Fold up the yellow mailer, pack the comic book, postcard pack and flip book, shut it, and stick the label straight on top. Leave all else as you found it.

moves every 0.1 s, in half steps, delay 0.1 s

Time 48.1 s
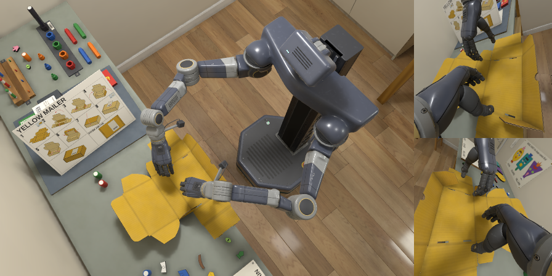C570 R440845351503600496513496401074t515504626i521592626m504595625r488595621l472596607e462821445 L471845323501600503594500466069t515495624i521411625m504411625r488410622l473409609e567817299

R474498524496532498500t500500499i500497500m500495500r500495500l500496502 L490520514498524502500t500503500i500496500m500496500
R474498524498532498500t500500499i500497500m500495500l500497501 L492520514498524502500t500506500i500495500m500495500r500494500l499495498
R476498522498532496500t500499499i500498499m500495500r499495500l500496501 L492522514498524502500
R474498522498534496500t500502500m500496500e500494524 L492522514498524502500t500505500i500495500m500495500r500495500l500496498
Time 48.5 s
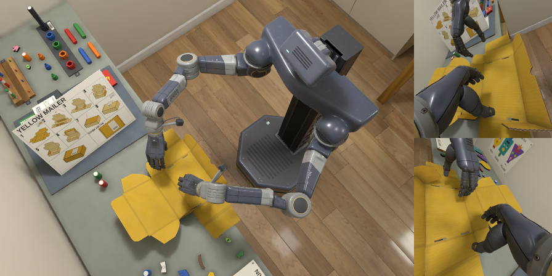C570 R434845357504600493488493401069t515505625i521589626m504590625r488590621l472591608e462822453 L468850326501600501586500449080t515501624i521405626m504405625r488405622l472404607e563819301

R474500520500534498500t500504500i500499500m500499500r500496500l500496500e500490520 L494524514498522500500
R474500518500534498500t500515499i500493500m500495499r500497500e500488516 L498532510498514500500t500505500i500496500m500495500r500495500l500496498
R474502516500532496500t500503500i500494500m500495500r500496500l500496500 L500542504498508500500i500497500m500496500
R472504512500532496500t500503500 L502542500t501504499i500496499m500495500r500495500l499495497
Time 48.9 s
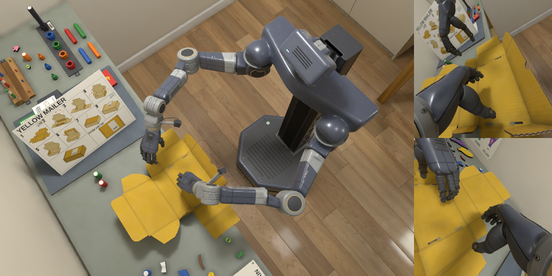C570 R428845361505599491463493407062t515509625i521586625m504586625r487585621l473586609e462820459 L466856329500600500578500437091t515507624i521400625m504400625r488400622l473401605e559823304

R470512506500534496500t500503500i500497500r500495500l500496500 L502542500t501503499i500497499m500496500r500496500
R468522496504532496500t500502500m500497500r500497500 L502536500t500503499i500497499m500496500r500496500l500497498
R466532485506532494500t500505500i500496500m500498500r500495500l500495500 L502532500
R464540473508532492500t501515498i500491499m500494499 L502526500
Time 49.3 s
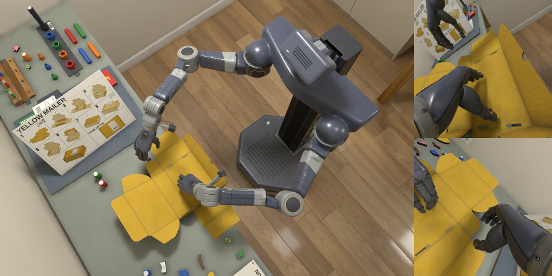C570 R421848362506599490441496419050t515515624i521580625m504581625r487580621l473582609e462819458 L466865329500600499577499436096t515511623i521398625m504395625r487394622l472399604e560828304

R463546467510530492500t500503500i500496500m500495500r500496500l500496500 L504520500t500501500e502510502
R472546470510524494500i500499500m500499500 L504516500e504502500
R480546476506520496500t500503500i500498500m500498500r500496500l500496500 L504518500
R490548486502514498500t499500500i500498500m500497500 L502518500
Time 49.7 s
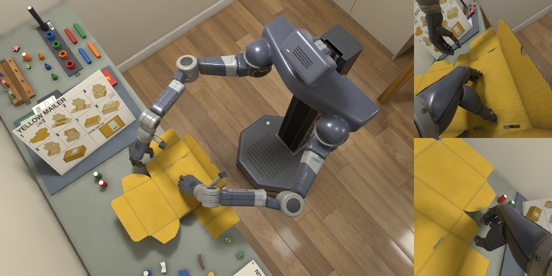C570 R413858356511599495425505434039t515521624i521574625m504576625r487576621l472578609e462818446 L466868329499600500577501436096t515512623i521394624m504393625r487393622l473399604e561830304

R498544494500508500500t500504499m500498500r500496500l500496500
R508526506498504500500t501513497i500493499m500496499r500497500e500510514
R518506514494502500500t500501500i500497500m500496500r500497500l500497500e496502530 Lm500501502
R522490520488502498500
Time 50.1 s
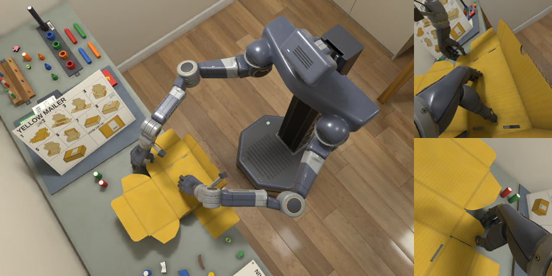C570 R413866355512599495420507440032t515526623i521571625m504574625r487572621l472574609e462822444 L466868329498600501577502436096t515513623i521394624m504393624r487393622l473399604e561830304

R524482522482502498500t499495502i500502501m500501501
R526478526474504498500t500504500i500498500m500501500r500497500l500497500 L504516502498500494500
R530478530468506500500t501512498i500494499m500500499 Lt500499501
R541480533466508503500t501512497m500498499
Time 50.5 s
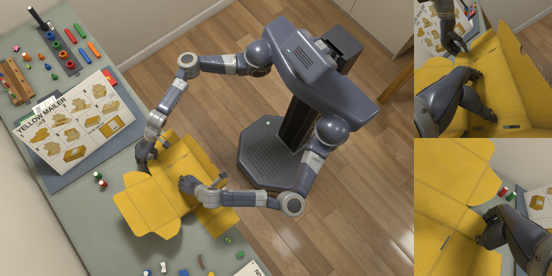C570 R418863359512597481419499441031t515526624i521571625m504572625r487570621l472571609e462825456 L466868329497600501577503436096t515513623i521394624m504393625r487393622l473399604e561830304

R551486533470510504500t500495501i500500501m500498501r500502500l500502500 Lt500498501
R558490525478510504500t499490502i501502501r500502500e521530560
R562492511484510506500m500499501e517520540
R562492491490512508500 Lt501498501
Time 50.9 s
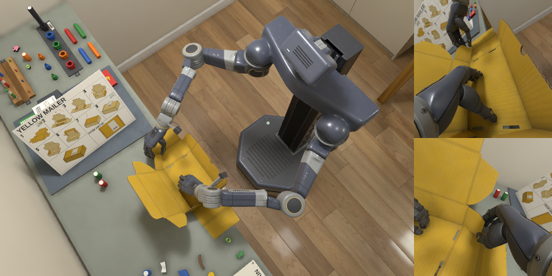C570 R428859364506591460415484449026t515529624i521570626m504570625r487569621l472571609e467833473 L466868329497600501577503436096t514513623i521394624m504393625r487393622l473399604e561830304

R556490475496512506500
R545492457502510504500i500498499 Lm499502502
R531492446506508502500i500498499
R515494438508504500500i500498499e479474426
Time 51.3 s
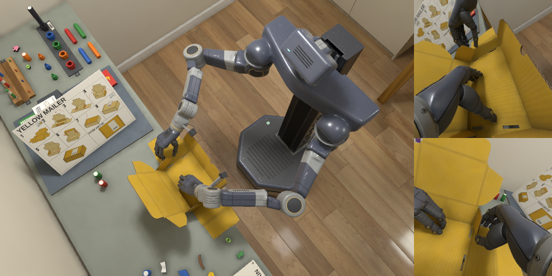C570 R439857360498590456412477458030t515525624i521571626m504570626r487570621l472572609e467835471 L466868329497600501577503436096t514512623i521394624m504393625r487393622l473399604e561830304

R503498436512500498500e481464424 Lt502499500
R495510438516498498500 L502518500
R489520442516498502500
R487532450514498504500i499500501 Lm499503501
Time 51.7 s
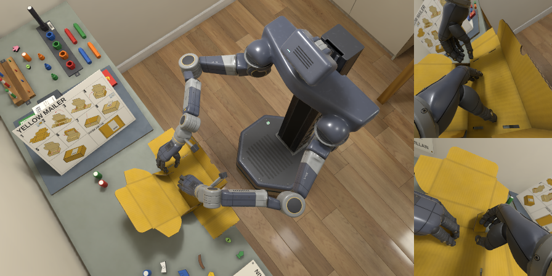C570 R440858347498593464411482457029t515525624i521569625m504570626r487570621l472572609e463829454 L466868329497600501577503436096t515512623i521394624m504393625r487393622l473399604e561830304

R485538460512500506500 Lt501498501
R490530476508500506500
R494514490 Lm498503501
R498494504
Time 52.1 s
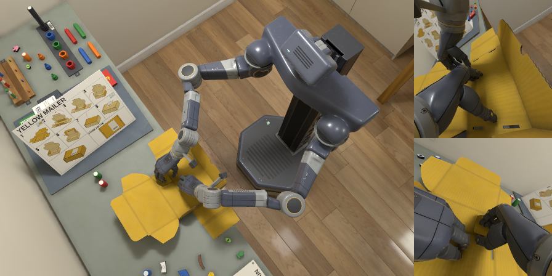C570 R437864338495596473412483455029t515525624i520568626m504569625r487570621l472572609e463829443 L466868329497600501576503436096t515513623i521394624m504393625r487393622l473398604e561830304

R500474516496498496500i501501500e496488518
R492452532492496494500e495484538
R483440546490492496500e495484556
R467448555490490498500 Lm499504502
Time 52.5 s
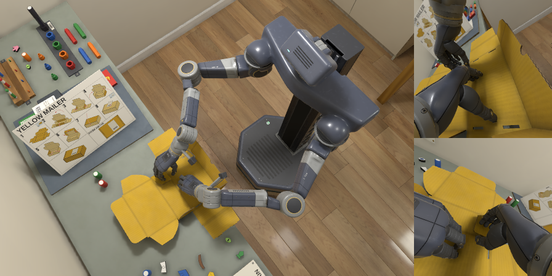C570 R437859341497595470413483454029t515525624i521569626m504569625r487570621l472572609e462827447 L466868329497600501576503436096t515513623i521394624m504393625r487393622l472398604e561830304

R455464553490488500500 Lt502497501
R461480539494490500500 Lm499504502
R472492524496492500500
R486498512
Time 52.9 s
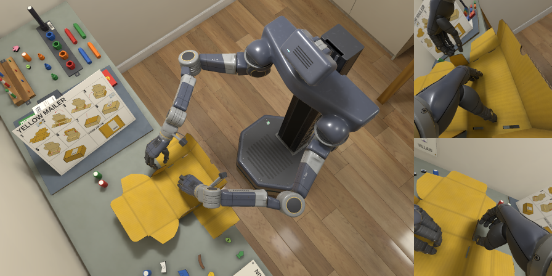C570 R429851352500593464416481449029t515525624i521569626m504569625r487570621l472572609e463827460 L466868329497600501576503436096t515512623i521394624m504393625r487393622l472398604e561830304

R496500504
hold
hold
hold
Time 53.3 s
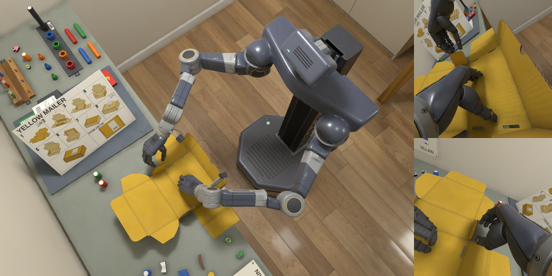C570 R427850353501593463417480447029t515525624i521569626m504569625r487570621l472572609e463828461 L466868329497600501576503436096t515512623i521394624m504393625r487393622l472398604e561830304

Lm499505502
R500502498
Lt502497501
hold
Lt502496500
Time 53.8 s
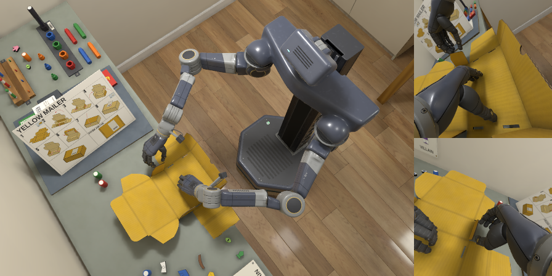C570 R427851353501593463417480447029t515525624i521569626m504569625r487570621l472572609e463828461 L466868329497600501576503436096t515512623i521394624m504393625r487393622l472398603e561830304

R500500500
R500500502
R506498510500500502500 Lt502496501m499506501
R516494524498498504500t500499500i500501500m500501500r500501500l500501500e504498528 Lt501496501
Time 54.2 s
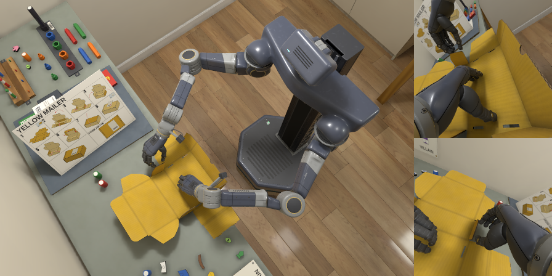C570 R427851353501593463417480447029t515525624i521569626m504569625r487570621l472572609e463828461 L466868329497600501576503436096t516511623i521394624m504392625r487393622l472398603e561830304

R531490548496496508500e511502554
R545486567494494510500t500498500i500502500m500502500r500502500l500502500e521514578 Lm500507502
R559488579494494512500e531524590
R567492585494494514500e541526591 Lt500496501m500507502
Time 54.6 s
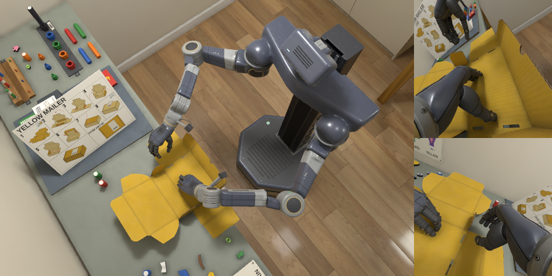C570 R435848364496592460421473446032t515523625i521571626m504571625r487571621l472573609e466829473 L466868329498600501576502436096t516511623i521394624m504393625r487393622l472397603e561830304

R575504583494494512500e551534591
R579516575494496508500e559540583
R575522565494496504500e563542571
R567524553496498504500e561540557 Lm500508502
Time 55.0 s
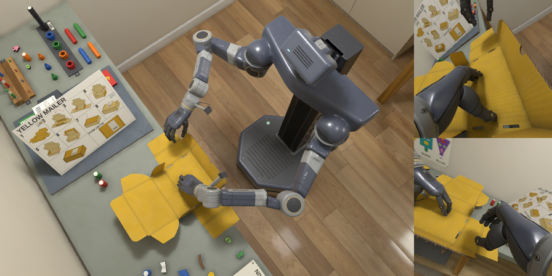C570 R451850381489589455425463445034t515523625i521571626m504571625r487572621l472574609e477837492 L466868329498600501577502436096t516511623i521394624m504393625r487393622l472397603e561830304

R545526535498498502500
R522530514
R496542492500498500500
R478550478
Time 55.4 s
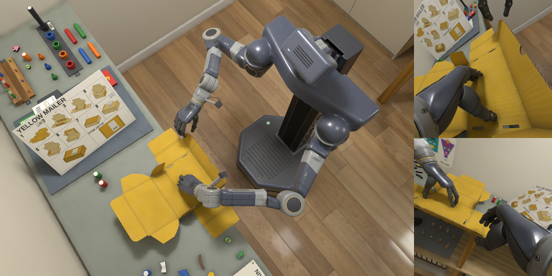C570 R459856387489588453426461445034t515523625i521571626m504571625r487572621l472574609e488845501 L466868329498600501577502436096t516511623i521394624m503393625r487393622l472397603e561830304

R472538472504498494500 Lt500496501m501508503
R472520470508496488500
R464502469508496490500e452460469
R457494467506498492500e453460465
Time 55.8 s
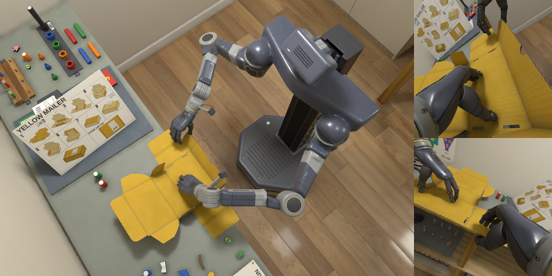C570 R452863382494590456426467442034t515522625i521571626m504571625r487572621l472574609e484847496 L466868329497600501577503436096t516510623i521394624m504393626r487393622l472397603e561830304

R457490461504498494500e457468457 Lm500508502
R461492453504498492500e457470451 Lt499497501
R473494444502498490500 Lm501509502
R487498440502498488500
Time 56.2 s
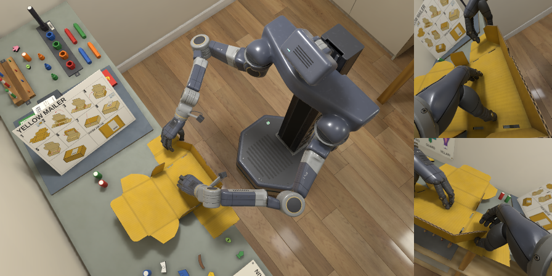C570 R444861373501591459425474439036t515521625i521571626m504571625r487572621l472574609e475839488 L466868329497600501577503436096t516510623i521394624m504393626r487393622l472397603e561830304

R503498440502496490500t501503500 L506518498t499497500m501509501
R519500442506496492500
R535502447512498492500t501503499
R545502455518498490500e475466436
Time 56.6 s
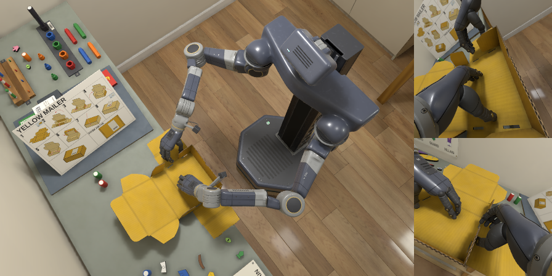C570 R446861360510592463425482436034t514522625i521571626m504571625r487572621l472574609e468836475 L466868329498600501577502436096t516511623i521394624m504393625r487393622l472397603e561830304

R552506467524500486500e479462438
R558510481526500484500t502500500e483462444
R556514495524502488500e489472454
R550516505522504490500e494482468
